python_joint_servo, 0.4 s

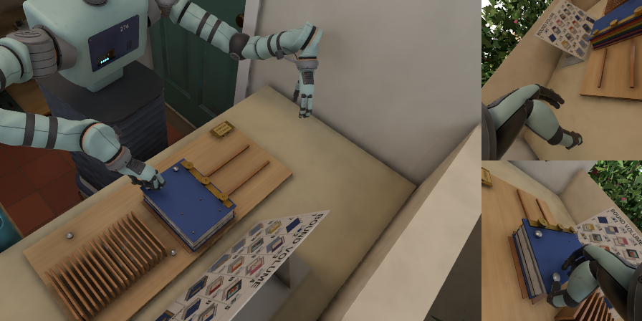R joints 110 90 -113 128 64 -40 71, 490 -247 93, 5 2 -100, 93 38 5, 15, tips 14 19 90, 14 58 92, 5 37 61. L joints 70 32 0 69 89 -116 13, 667 227 168, 0 0 -100, -73 68 0, 60, tips 13 -3 104, 18 -76 105, 4 -76 105. Torso joints 181. Base. Camera 913 -549 858, -30 55 -78, 81 58 10
right.servo_j([1.920, 1.575, -1.967, 2.241, 1.109, -0.701, 1.244])
right.gripper.move(0.015)
right.move_thumb(0.014, 0.019, 0.090)
right.move_index(0.014, 0.058, 0.092)
right.move_middle(0.005, 0.037, 0.061)
left.servo_j([1.219, 0.553, 0.006, 1.212, 1.550, -2.030, 0.225])
left.gripper.move(0.060)
left.move_thumb(0.013, -0.003, 0.104)
left.move_index(0.018, -0.076, 0.105)
left.move_middle(0.004, -0.076, 0.105)
torso.move(0.181)
base.move(0.000, 0.000, 0.000)

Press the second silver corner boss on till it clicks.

right.servo_j([1.935, 1.490, -1.976, 2.151, 1.225, -0.704, 1.177])
right.move_thumb(0.013, 0.020, 0.090)
left.servo_j([1.219, 0.553, 0.006, 1.211, 1.550, -2.030, 0.225])
left.move_thumb(0.013, -0.004, 0.104)
